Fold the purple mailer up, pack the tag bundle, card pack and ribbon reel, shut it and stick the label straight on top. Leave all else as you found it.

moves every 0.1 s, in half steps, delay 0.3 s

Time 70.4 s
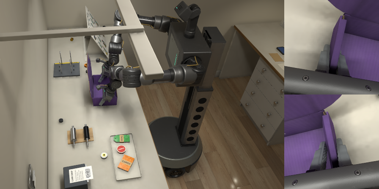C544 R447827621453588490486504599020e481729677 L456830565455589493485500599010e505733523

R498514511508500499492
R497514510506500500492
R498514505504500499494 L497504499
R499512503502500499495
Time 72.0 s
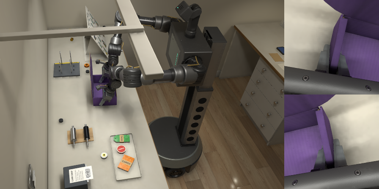C544 R449830622457590494486501599010e481731675 L456830565457590493485500599010e505734523

hold
L492538501
L492542501
R489534500
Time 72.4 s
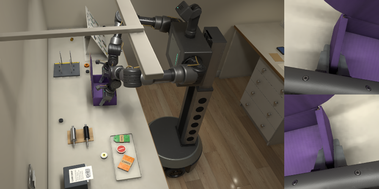C544 R449830622457590494486500599009e481731675 L456831565457590493485500599010e505734523

hold
hold
hold
hold
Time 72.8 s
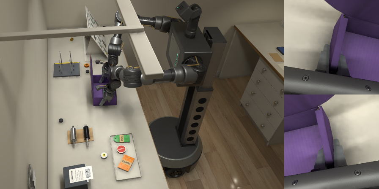C544 R449830622457590494486501599009e481731675 L456831565458590493485501599010e505734523

R489520500499500509516 L491522499498502511516
R489508500 L491508499
R489504500 L491504499e503494497
R489500500 L493500498
R492478501 L496476500499502509500
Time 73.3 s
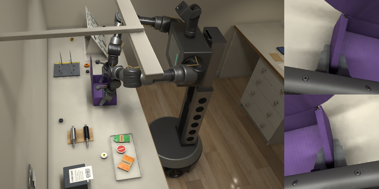C544 R449830622458590494486500599016e481730675 L456831565458590493485501599021e505733523

R492450501 L498444501
R499424503 L504412499
R509416507499500503505e512434510 L519404493501498502540
R518412515500498500500 L535416472504482499540
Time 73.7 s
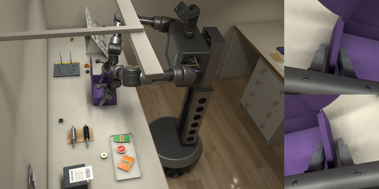C544 R447826622455589493486500599025e482727676 L455825565454589493486500599026e506729522

R522414526500494496500 L545438449507466495540
R521422545501488485500 L550466428508452493540e527462462
R517432562502482476500 L549488420509444490540e525478459
R515438575502478471500 L550500415511440490534e526490454
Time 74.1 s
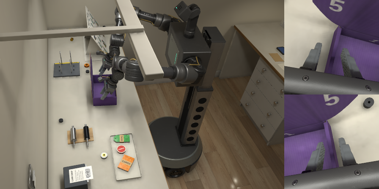C544 R450808625455589492484501599030e485713682 L461808560455589491475498597056e510716517

R516440577502476470500 L549502418513440489500
R516438577503476469500 L550500415513440489500
R516442571502478471500 L552500415511440490500e534498447
R510462545501486480500 L550500415511440490500e538480454
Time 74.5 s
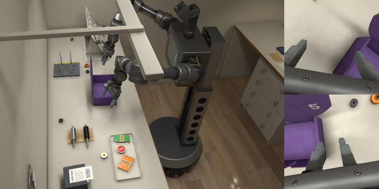C544 R454794639473596488471503596030e491704700 L471806544467593482439493579104e516713507

R505486519 L550500417511440490500e542480452
L549498420512442491500e546492447
L549502420512442491500
L550502417512442491500
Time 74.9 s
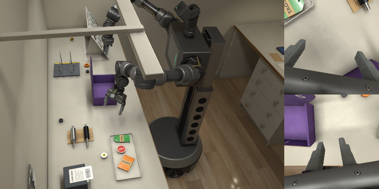C544 R456786649488598487462507592030e495699709 L481805526482596479411493546104e524710497

L549510418511444490500
L540538419510454492500
L530560427506466493500
L519550453503482497500
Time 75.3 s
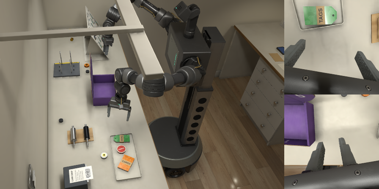C544 R456786649488598487462507592030e495700709 L491806510495598483400497506104e534713484

L506520481
hold
hold
hold
